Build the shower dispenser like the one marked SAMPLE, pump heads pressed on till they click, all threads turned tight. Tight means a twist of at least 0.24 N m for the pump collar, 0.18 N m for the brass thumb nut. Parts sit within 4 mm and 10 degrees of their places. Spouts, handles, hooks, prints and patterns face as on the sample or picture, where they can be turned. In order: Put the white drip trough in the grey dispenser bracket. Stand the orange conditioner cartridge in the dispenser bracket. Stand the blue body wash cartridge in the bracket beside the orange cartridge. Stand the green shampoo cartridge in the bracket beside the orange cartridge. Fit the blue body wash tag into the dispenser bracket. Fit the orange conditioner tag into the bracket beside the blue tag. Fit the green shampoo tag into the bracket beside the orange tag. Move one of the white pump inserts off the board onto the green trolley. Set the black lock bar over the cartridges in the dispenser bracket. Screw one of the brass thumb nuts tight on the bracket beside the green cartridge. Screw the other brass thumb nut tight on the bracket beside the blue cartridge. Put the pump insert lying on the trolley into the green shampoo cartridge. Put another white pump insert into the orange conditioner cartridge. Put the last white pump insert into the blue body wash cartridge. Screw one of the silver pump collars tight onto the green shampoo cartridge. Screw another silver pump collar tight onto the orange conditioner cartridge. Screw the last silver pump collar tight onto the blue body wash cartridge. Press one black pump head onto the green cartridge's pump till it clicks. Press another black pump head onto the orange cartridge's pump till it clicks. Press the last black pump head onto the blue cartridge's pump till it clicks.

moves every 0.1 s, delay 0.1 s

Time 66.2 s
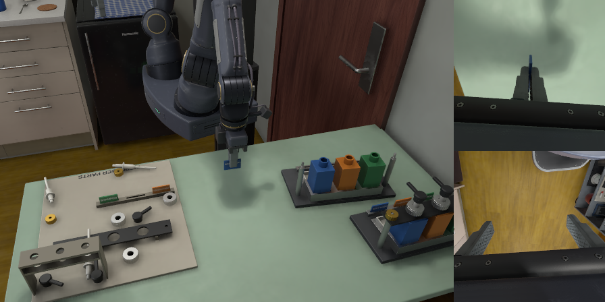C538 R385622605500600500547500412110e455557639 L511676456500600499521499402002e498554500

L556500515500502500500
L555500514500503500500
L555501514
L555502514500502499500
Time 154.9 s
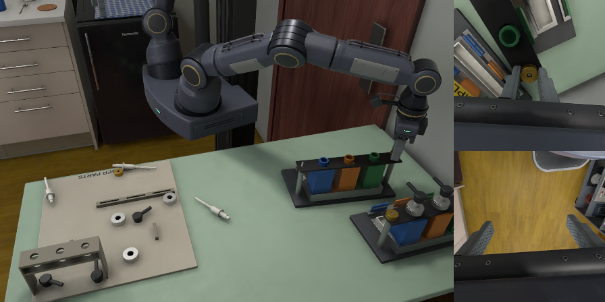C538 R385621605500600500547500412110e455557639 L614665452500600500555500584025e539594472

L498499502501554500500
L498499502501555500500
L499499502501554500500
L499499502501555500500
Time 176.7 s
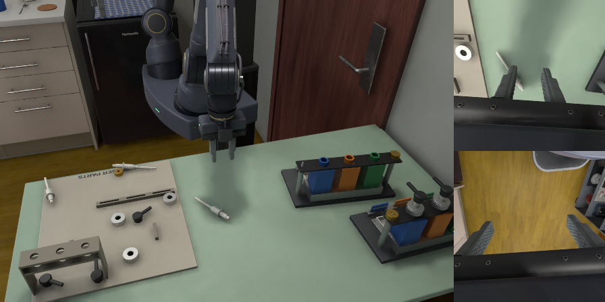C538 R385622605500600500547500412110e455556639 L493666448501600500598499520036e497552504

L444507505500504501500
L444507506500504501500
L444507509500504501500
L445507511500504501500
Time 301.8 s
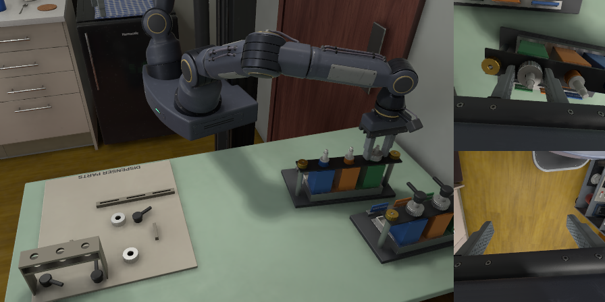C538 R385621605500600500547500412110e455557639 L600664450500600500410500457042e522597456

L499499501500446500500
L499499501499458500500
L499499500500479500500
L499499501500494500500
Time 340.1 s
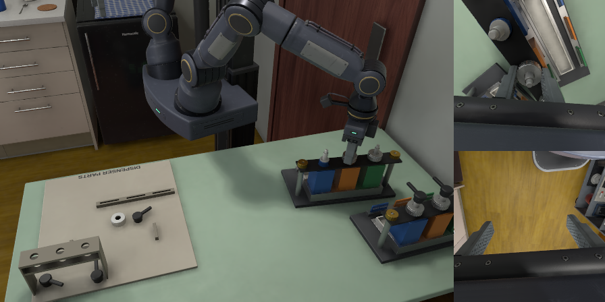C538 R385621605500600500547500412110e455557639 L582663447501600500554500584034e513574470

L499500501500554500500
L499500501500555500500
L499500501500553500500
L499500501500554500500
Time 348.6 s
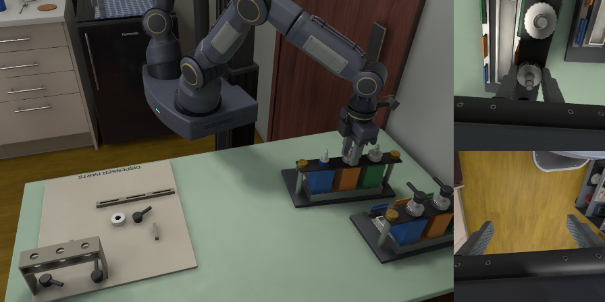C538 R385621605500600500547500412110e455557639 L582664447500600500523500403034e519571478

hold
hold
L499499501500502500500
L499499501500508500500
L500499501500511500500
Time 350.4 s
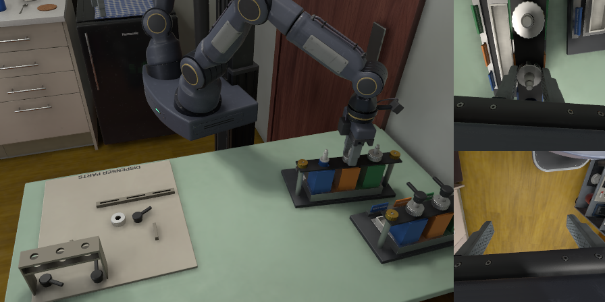C538 R385621605500600500547500412110e455557639 L582664447500600500504500400034e519571479

L500497501
L500488501
L497477500
L487470498500499499500
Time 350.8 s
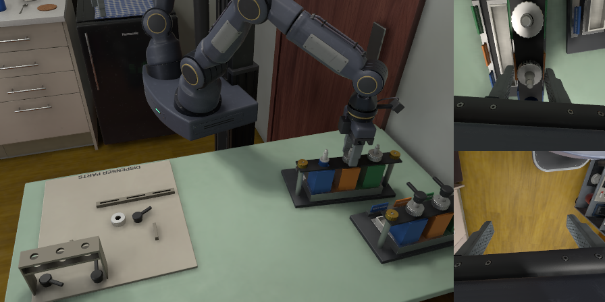C538 R385621605500600500547500412110e455557639 L582662447500600499503499400046e519570479

L474472496500498500510
L459484493500495500500
L449498491500493500500
L444507489500492500500
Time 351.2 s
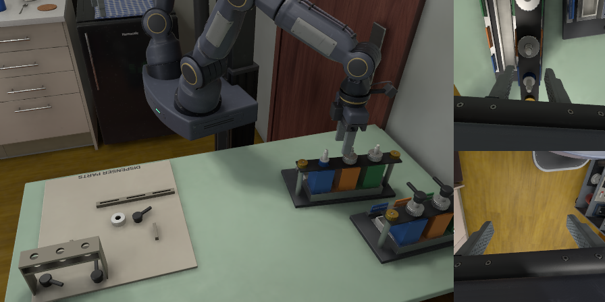C538 R385622605500600500547500412110e455557639 L569652445501600499508499400046e507561485

L445509490500492500500
L445510490500492501500
L445510490500492501500
L445511489500492500500
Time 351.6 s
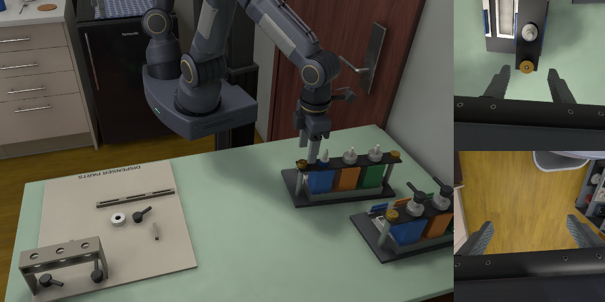C538 R385622605500600500547500412110e455557639 L546656440501600499519499402056e500557491

L444510489500492500500
L444510489500492501500
L446510490500491501500
L446510490500491500500
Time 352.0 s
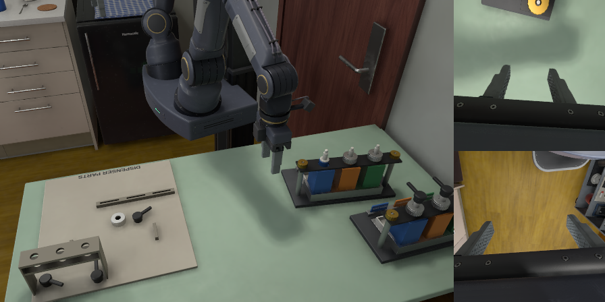C538 R385622605500600500547500412110e455557639 L523661436501600500530499405056e498555493

L445510490500492500500
L444511489500492500500
L444511489500492501500
L445511489500491501500
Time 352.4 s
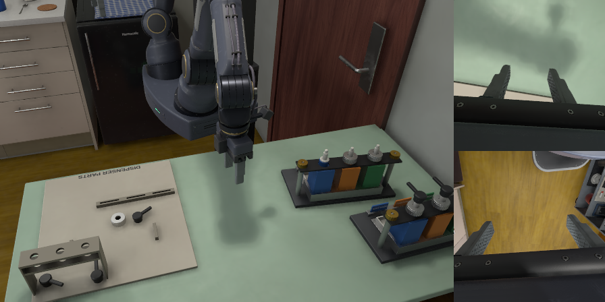C538 R385622605500600500547500412110e455557639 L503665432501600500540499408056e498556492

L446510490500491501500
L446510490500492500500
L446510490500492500500e496512475
L446511490500492500500
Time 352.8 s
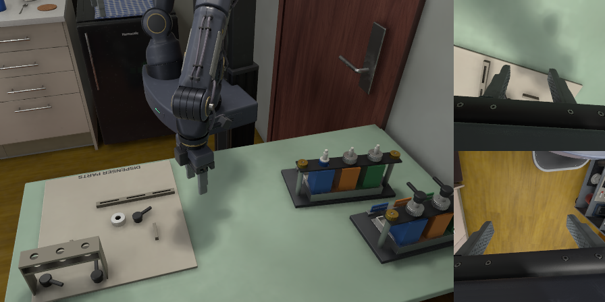C538 R385622605500600500547500412110e455557639 L477670426501600500552500414056e496561481

L447510489500491501500
L445510490499491501500
L445511490499492500500
L447512490500492500500
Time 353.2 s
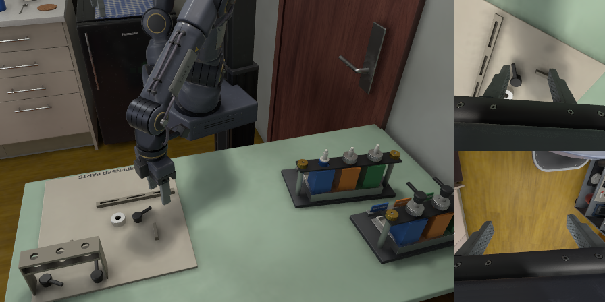C538 R385622605500600500547500412110e455557639 L457674422501600500561500421056e491566472

L449513490500492501500
L460513493500494501500
L471512496
L485507498499499500500
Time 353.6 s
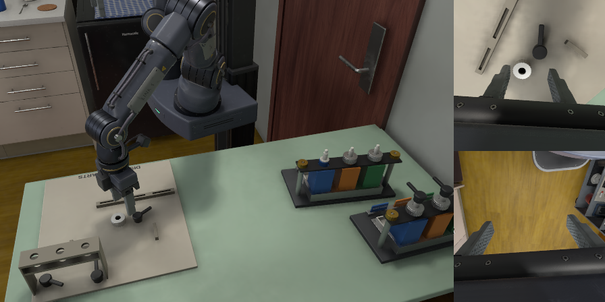C538 R385622605500600500547500412110e455557639 L434681418501600501569500428056e478575461

hold
hold
hold
hold
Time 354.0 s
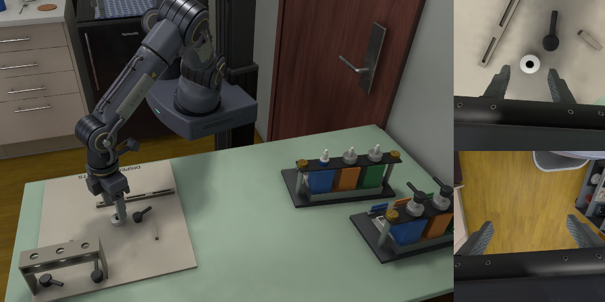C538 R385622605500600500547500412110e455557639 L432682418501600500570499428056e477576460

L501499501
L502499501
L503499501
L502499501
hold
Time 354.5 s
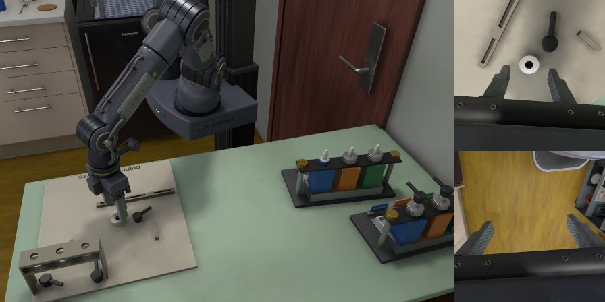C538 R385622605500600500547500412110e455557639 L433682418501600500569499428056e478576460

hold
L500506501
L500513501500499501500
L500519501
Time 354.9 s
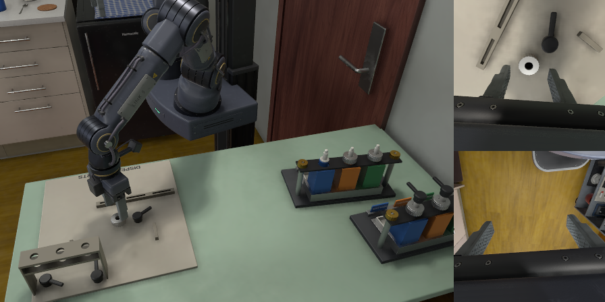C538 R385622605500600500547500412110e455557639 L432684418501600500570499428056e478576460

L500519500
L500517501
L500511501
L501505501
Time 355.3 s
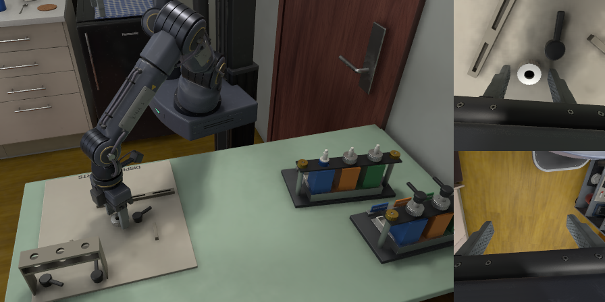C538 R385622605500600500547500412110e455557639 L432692418500600500570500429056e475580457

hold
hold
L500499501500500500476
hold
hold
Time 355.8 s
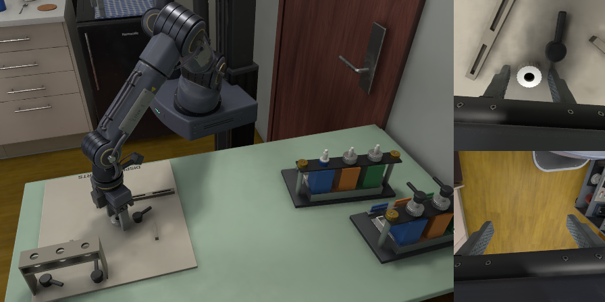C538 R385622605500600500547500412110e455557639 L432692418500600500570500429050e475581456

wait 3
L501499501500500500495
hold
hold
L501492501
L503484501500499500500
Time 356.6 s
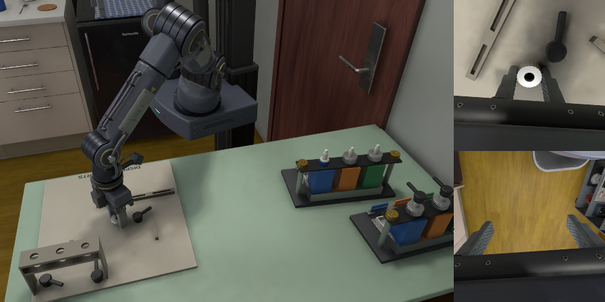C538 R385622605500600500547500412110e455557639 L432692418500600500570500429035e475581456

L513479503500496500500
L526479506500492500500
L539480509500487500500e526479519
L546481510500483500500
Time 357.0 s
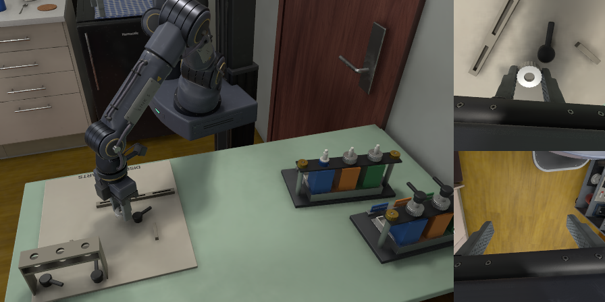C538 R385622605500600500547500412110e455557639 L437685419500600500574500433035e479575461

L548483511500482500500
L550483511500481500500
L549484511500481500500
L550485510500481500500
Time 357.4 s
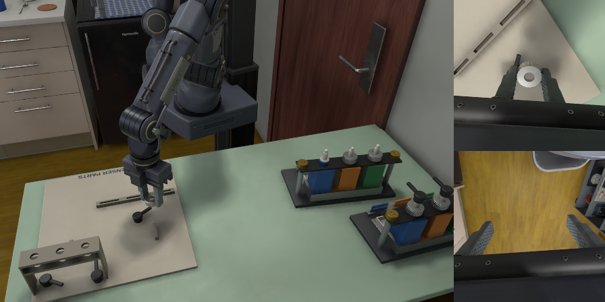C538 R385622605500600500547500412110e455556639 L457678423500600500589500454035e490566471

L549486510500481500500
L549485511501481499500
L549485511501481499500
L548485511500481500500
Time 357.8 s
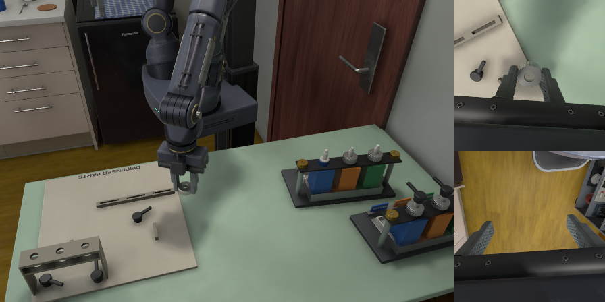C538 R385622605500600500547500412110e455556639 L480671427500600500599500484035e496559484

L550485510499481500500
L549485510500481499500
L548485511501482499500
L549485511500481500500
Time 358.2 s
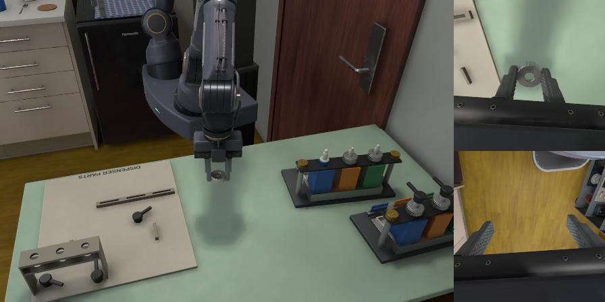C538 R385622605500600500547500412110e455556639 L501665432500600500599500512035e497556492

L549485510500481500500
L550485510500481500500
L549486510500481499500
L549486511500481499500
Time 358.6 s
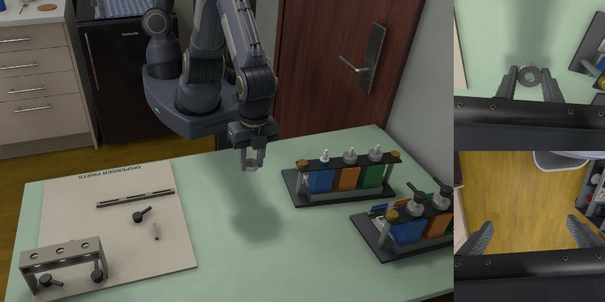C538 R385622605500600500547500412110e455556639 L519660435500600500594500535035e497555495

L548485510500481500500
L548485510500481500500
L549486511500481500500
L550488511500482499500
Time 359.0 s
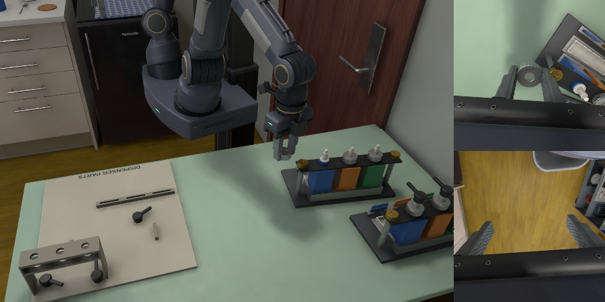C538 R385622605500600500547500412110e455556639 L542653440500600500578500563035e498556491

L549490511500482499500
L544493510500484500500
L532500507500490500500
L520506504e511507492
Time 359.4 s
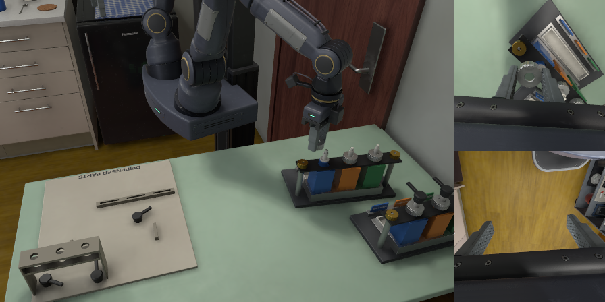C538 R385622605500600500547500412110e455556639 L562649444500600500560500580035e503561484

L508505502500499499500e506503498
hold
hold
hold
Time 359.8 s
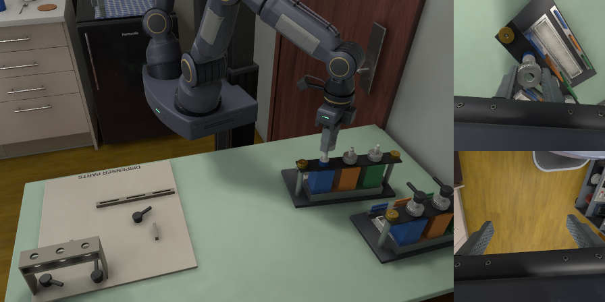C538 R385622605500600500547500412110e455557639 L565651444501600500559500581035e504561484

hold
hold
L499500501
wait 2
L499499500
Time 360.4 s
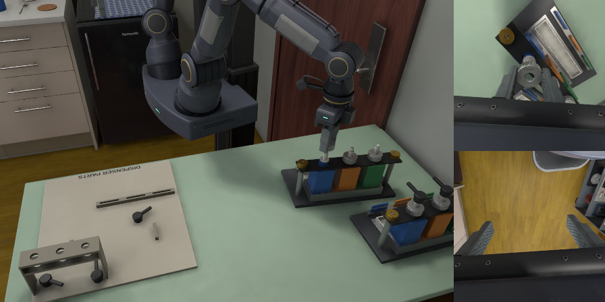C538 R385622605500600500547500412110e455557639 L565651444501600500559500581035e504561484

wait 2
L499500501
L499502502500500501500
L500504502
L500505501
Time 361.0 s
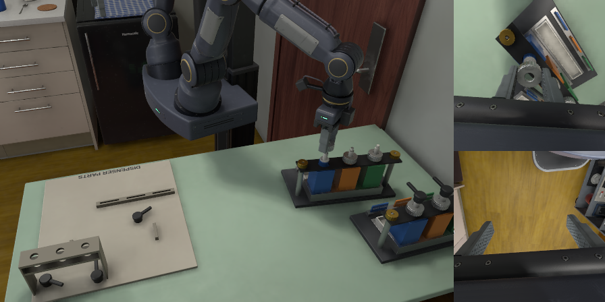C538 R385622605500600500547500412110e455557639 L564652445500600500559500581035e505562483

L500505501
L499504501
L499504501
L499505500
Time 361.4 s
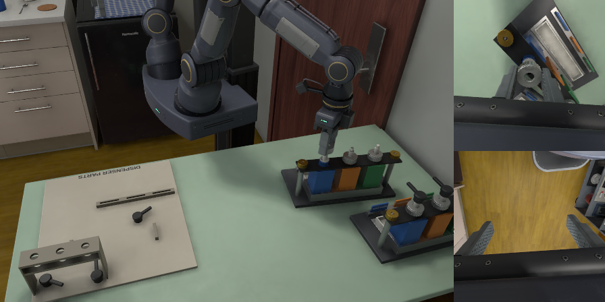C538 R385622605500600500547500412110e455557639 L565654445500600500559500581035e505562483

L499505500
L500505501
L500504501
L500504501
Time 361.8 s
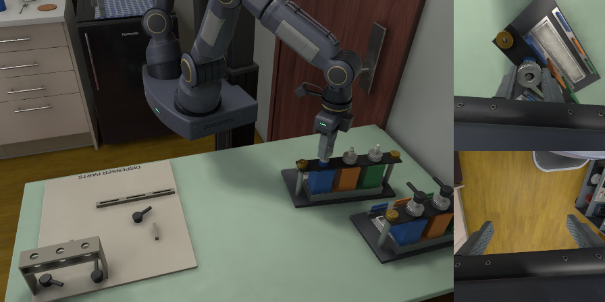C538 R385622605500600500547500412110e455557639 L564657445500600500559500581035e506563482

L499504501
L499504501
L500505500
L500505500
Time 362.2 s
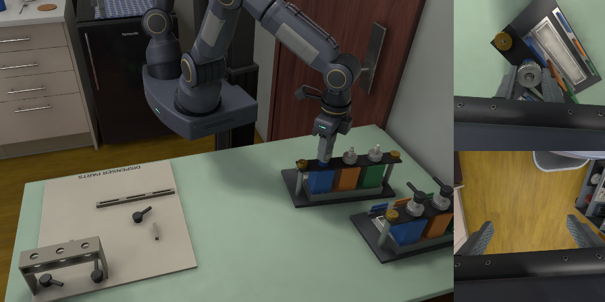C538 R385622605500600500547500412110e455557639 L564659445500600500559500581035e506563481

L500499501
hold
hold
hold
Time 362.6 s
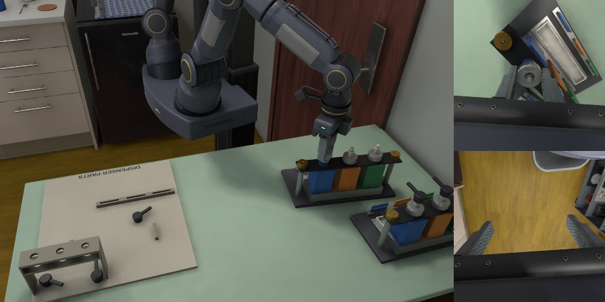C538 R385622605500600500547500412110e455557639 L564659445500600500559500581035e506563481

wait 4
L500499500499500499500
L500500500
L499503500
L499505500
